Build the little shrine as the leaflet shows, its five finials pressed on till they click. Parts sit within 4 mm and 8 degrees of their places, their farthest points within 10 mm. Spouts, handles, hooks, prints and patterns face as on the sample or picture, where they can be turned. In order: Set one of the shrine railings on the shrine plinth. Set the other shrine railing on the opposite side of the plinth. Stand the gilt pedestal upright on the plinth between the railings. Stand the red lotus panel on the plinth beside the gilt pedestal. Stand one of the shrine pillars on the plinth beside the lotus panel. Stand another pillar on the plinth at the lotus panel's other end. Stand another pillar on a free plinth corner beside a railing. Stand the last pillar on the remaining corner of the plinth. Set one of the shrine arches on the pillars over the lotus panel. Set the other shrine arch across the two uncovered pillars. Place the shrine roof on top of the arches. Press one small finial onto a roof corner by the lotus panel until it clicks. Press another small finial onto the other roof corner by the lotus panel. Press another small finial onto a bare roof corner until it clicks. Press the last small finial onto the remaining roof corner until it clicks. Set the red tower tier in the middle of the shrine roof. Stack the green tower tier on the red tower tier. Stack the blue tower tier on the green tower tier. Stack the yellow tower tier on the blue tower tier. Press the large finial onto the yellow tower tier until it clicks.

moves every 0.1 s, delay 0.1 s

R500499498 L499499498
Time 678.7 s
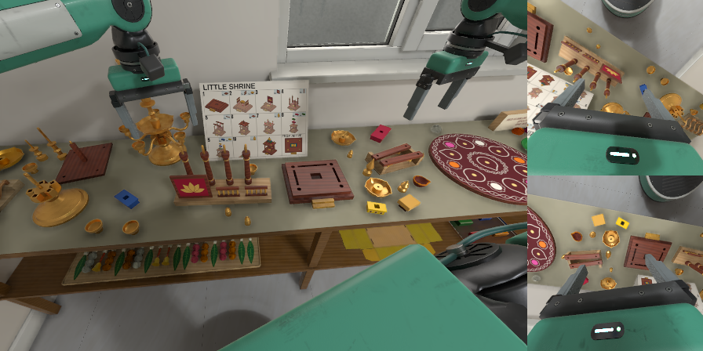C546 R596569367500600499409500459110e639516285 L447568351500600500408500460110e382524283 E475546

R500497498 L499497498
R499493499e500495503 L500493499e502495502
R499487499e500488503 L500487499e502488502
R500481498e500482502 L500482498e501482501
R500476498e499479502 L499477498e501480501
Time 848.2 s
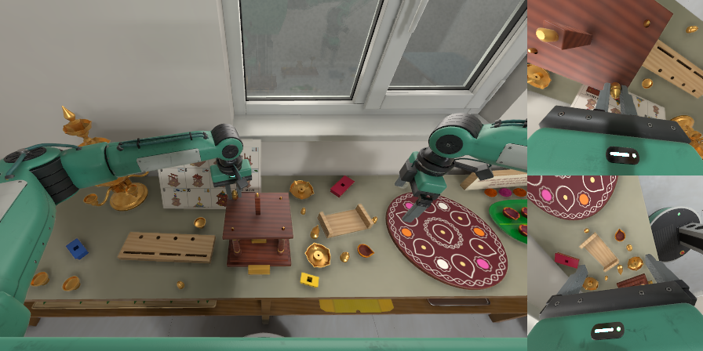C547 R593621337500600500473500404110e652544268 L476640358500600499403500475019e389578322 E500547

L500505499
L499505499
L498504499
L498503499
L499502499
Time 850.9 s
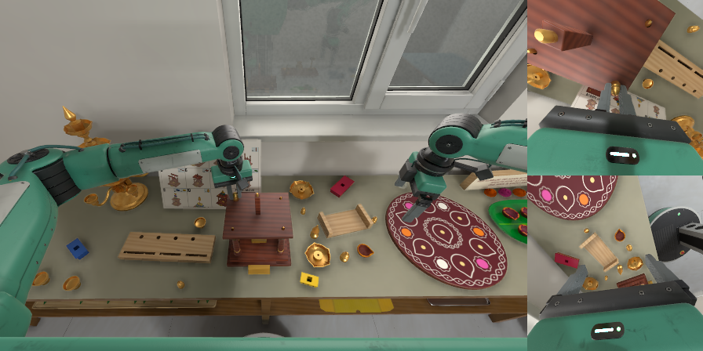C547 R593621337500600500473500404110e652544269 L476641358500600500403500475015e390579323 E500547

hold
hold
hold
hold
L498509498
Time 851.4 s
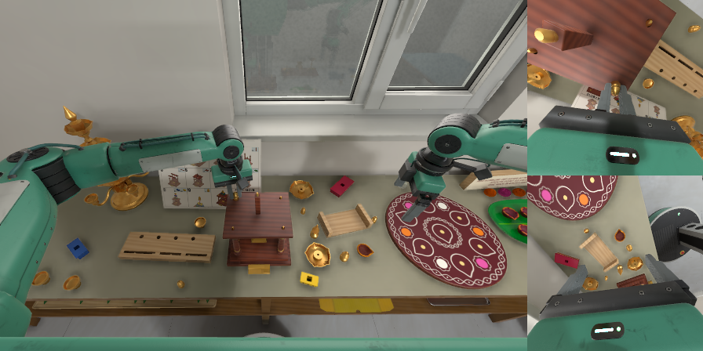C547 R593621338500600500473500404110e652544270 L476641359500600500403500475015e390578324 E500547

L498502498499500500514
L498500498
hold
L499497498501500500500
L499497498
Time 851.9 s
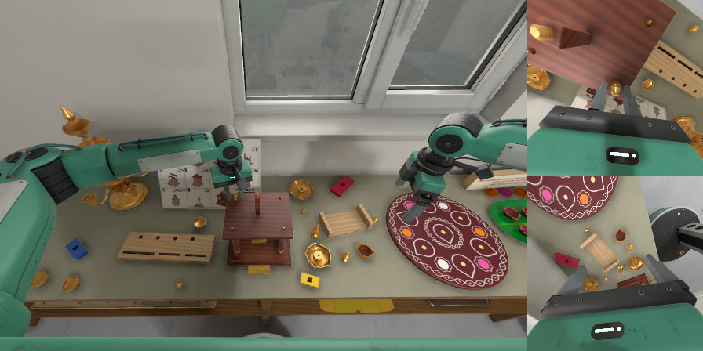C547 R593620337500600500473500404110e652544268 L476641357500600499403500475029e389578322 E500547

hold
hold
hold
hold
hold
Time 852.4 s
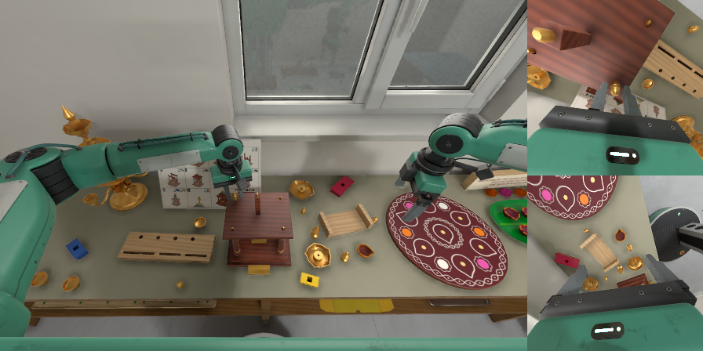C547 R593620337500600500473500404110e652544268 L476641358500600500403500475029e389578322 E500547

L498500498
hold
hold
hold
L499493499
L499486499
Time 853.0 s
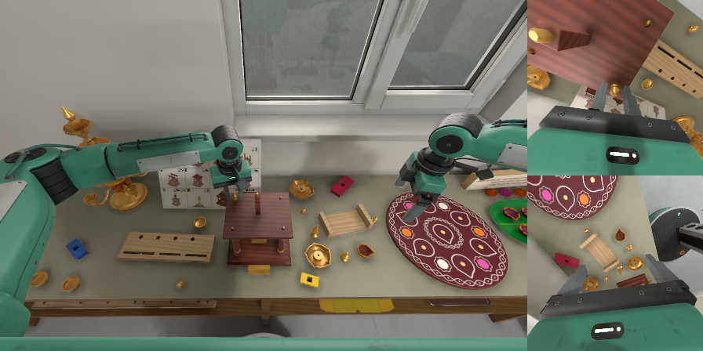C547 R593620337500600500473500404110e652544268 L475641357500600500403500475029e389578322 E500547

L499479499
L498476497500500500505
L490479487500503500500
L480487476500507500500e478491489
L472500468500509500500
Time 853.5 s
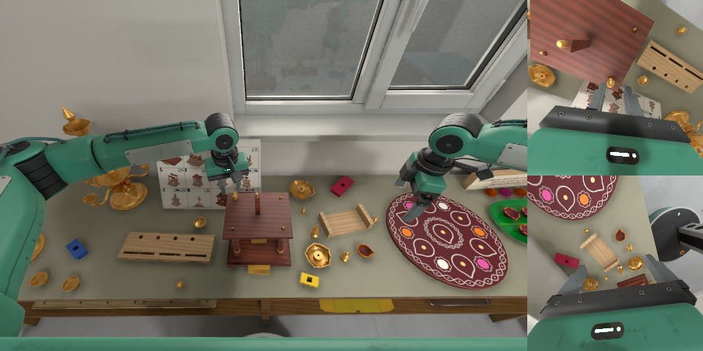C547 R593621337500600500473500404110e652544268 L473630354500600500402500478034e386574321 E500547

L469511463500510500500
L468517462499510500500
L469519463499510500500
L469519463500510500500
L469518462500511500500
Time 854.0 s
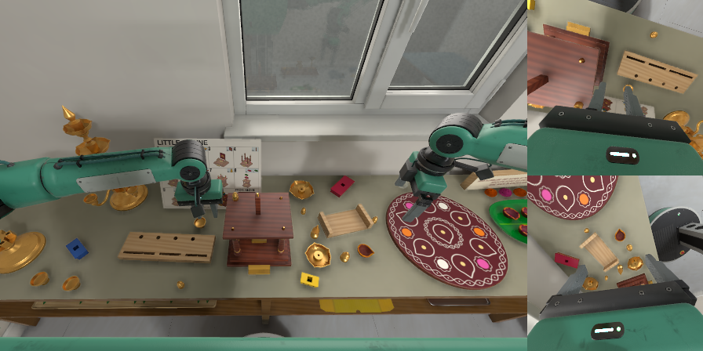C547 R593620337500600500473500404110e652544268 L456637335500600500400500496034e369575309 E500547

L469518462499511500500e472500469
L469519463500510500500e473499467
L470520463500510500500e476501466
L471523464500510500500e476502464
L474529469500508500500e482503469
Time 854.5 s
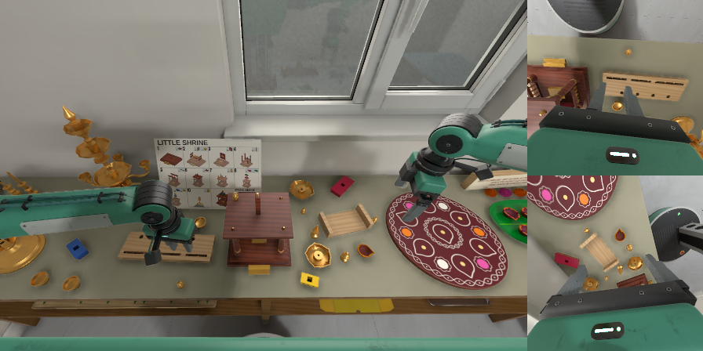C547 R593620337500600500473500404110e652544269 L440648316500600500401500516034e353576291 E500547

L478536475499507500500
L485543482499505500500
L491546489500503501500
L496539495
L499527498
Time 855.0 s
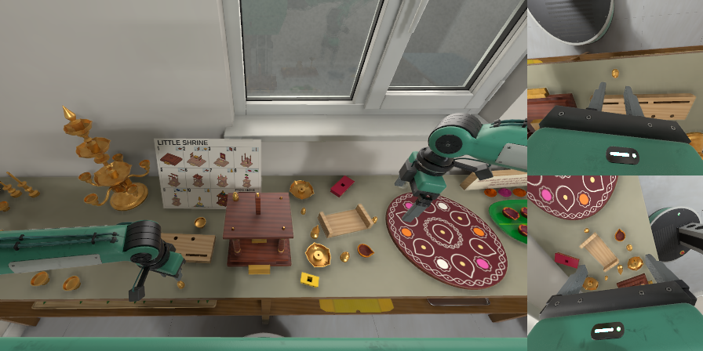C547 R593621337500600500473500404110e652544269 L431670306500600499403500526034e348581279 E500547

L500514498
hold
hold
hold
hold
hold
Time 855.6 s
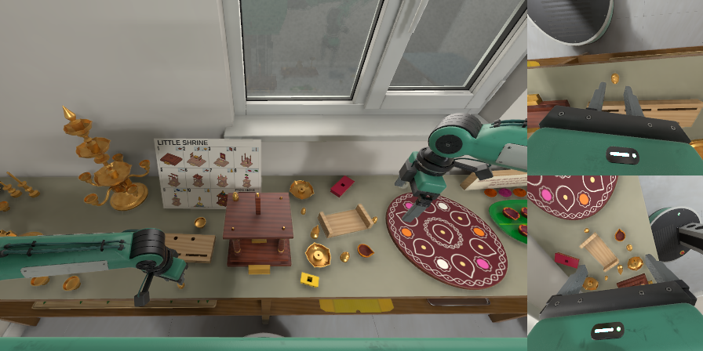C547 R593621337500600500473500404110e652544269 L431676306500600499403500526034e349585280 E500547

L500499500
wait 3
L500508501
L500517502501500499500
L500529501e507511506
L500535500
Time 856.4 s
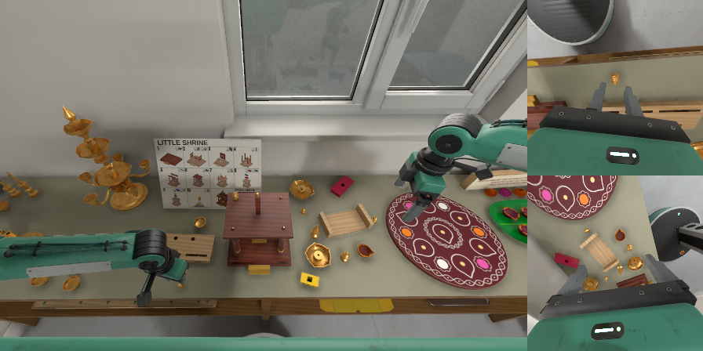C547 R593621337500600500473500404110e652544269 L431679306500600500403500526034e350586280 E500547

L499529499
L499517499
L499507499
L500502499
hold
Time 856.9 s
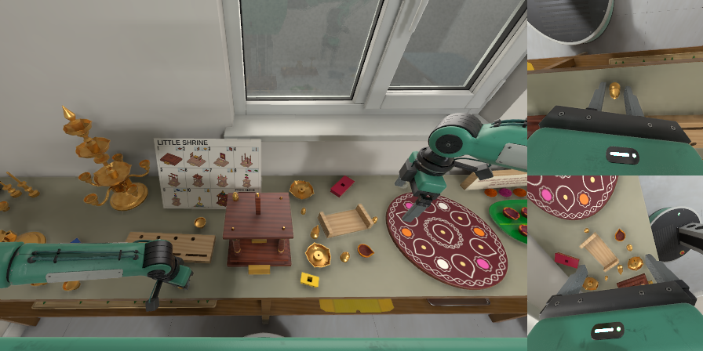C547 R593620337500600500473500404110e652544269 L431692307500600500403500526034e353592282 E500547

L500499499500500500466
hold
hold
hold
hold
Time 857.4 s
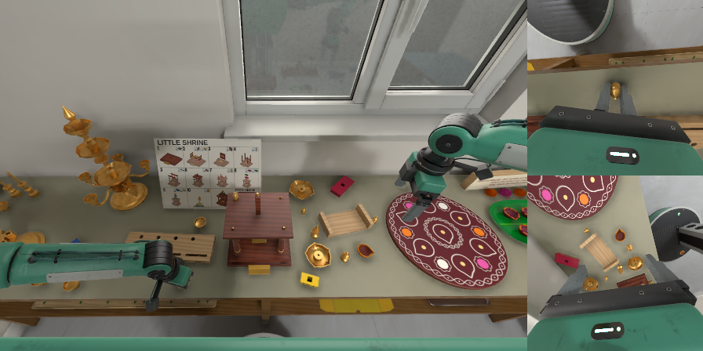C547 R593620337500600500473500404110e652544269 L431692307500600500403500526018e353592282 E500547

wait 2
R501499499
R503499499
R506498499500501499500
R508498499500502499500e501497497
R510498499501502499500e500495497
R512498499501502499500e502496494
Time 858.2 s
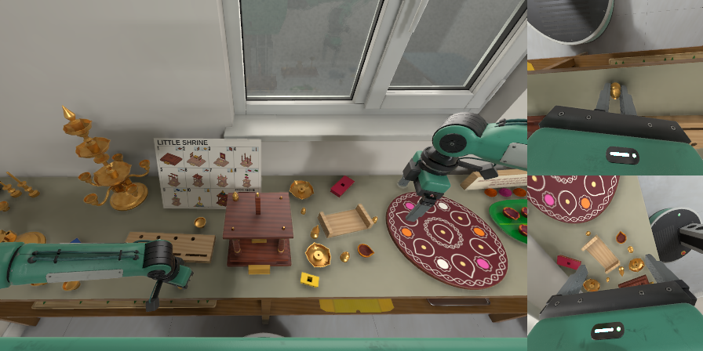C547 R596620337501600500471500404110e653544268 L431692307500600500403500526018e353592282 E500547

R515498498501502499500e501497494
R517498498501503499500e501497493
R519498498501503499500e502497491
R520498498500503499500e503497490
R522498497500504499500e502496490
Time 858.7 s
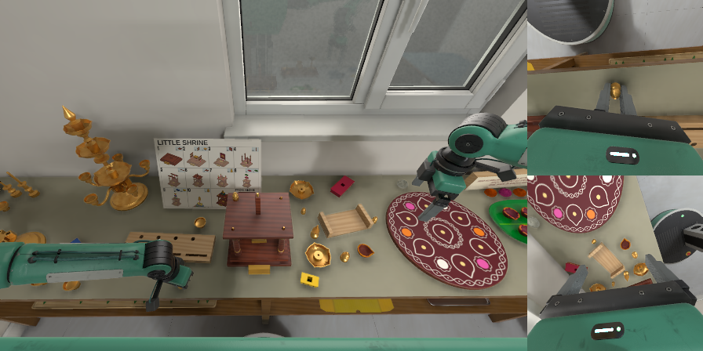C547 R605620336503600501467502406110e654543262 L431692307500600500403500526018e353592282 E500547

R523498497501504498500e503498488
R523499496501504499500e503501488
R524500494501505499500e503500487
R525501494501505500500e503501486
R524502493501504500500e503501485
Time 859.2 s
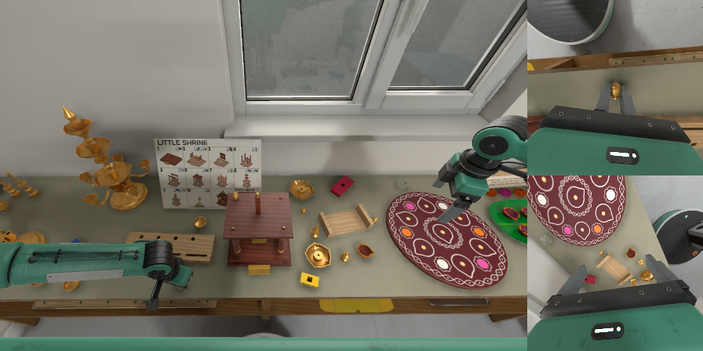C547 R618620335504600502459504409110e656543254 L431692307500600500403500526018e353592282 E500547

R523504492500504500500e503503486
R522504492500505501500e503505486
R521506492500505501500e503506486
R520508492500504501500e502507489
R518510492500503502500e502509489
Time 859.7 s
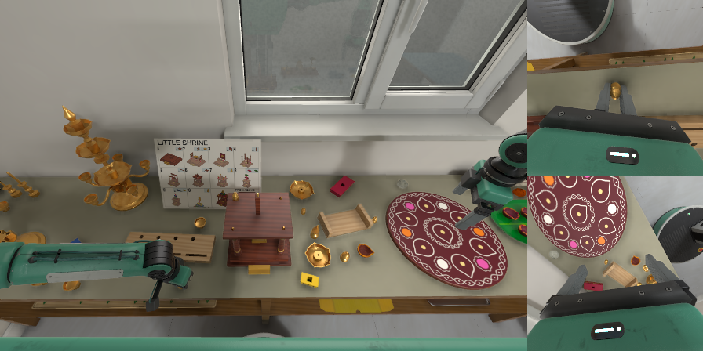C547 R630624331502600502452503412110e658546245 L431692307500600500403500526018e353592282 E500547

R515512492500503503500e502511489
R512514493500503503500e502513490
R509515493500502503500e501513493 Le501501501
R506516494500501503500e500512494
R503516496500501504500e500516496
